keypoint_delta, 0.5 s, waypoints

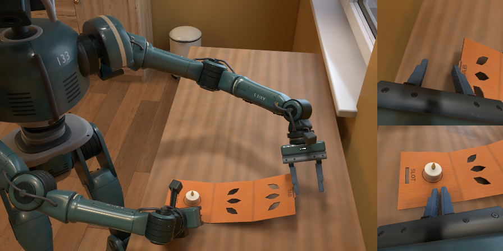R 0 857 732, 33 61 72, 93 -32 -16, 7. L 309 791 756, 13 76 -64, -96 25 10, 51. Base. Camera 1717, -1 61 79, 100 1 0

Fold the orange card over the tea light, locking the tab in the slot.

R500508500494505498502502497 L456438490513519524522517535 B500500500
